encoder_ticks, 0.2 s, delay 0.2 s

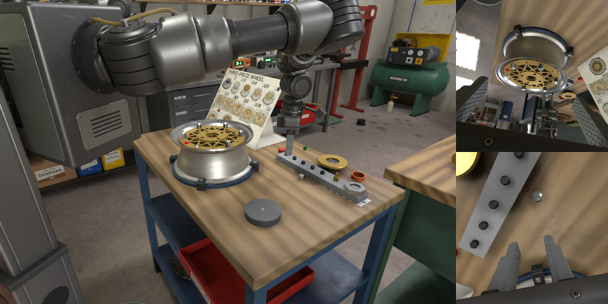R joints 106 50 -126 95 -66 8 30, 518 -424 100, 0 0 -100, -97 -25 0, 32. L joints 104 33 -92 89 -66 41 51, 535 109 307, -21 -60 -77, 94 -33 0, 110. Torso joints 795. Base. Camera -295 -621 477, 80 42 -43, 46 -89 -1
3253,2612,617,3133,1300,2142,2384,32,3233,2418,1005,3065,1301,2515,2632,110,795,0,0,2048

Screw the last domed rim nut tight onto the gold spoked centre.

3165,2663,638,3065,1336,2102,2001,32,3230,2419,1005,3067,1302,2513,2632,110,798,0,0,2048
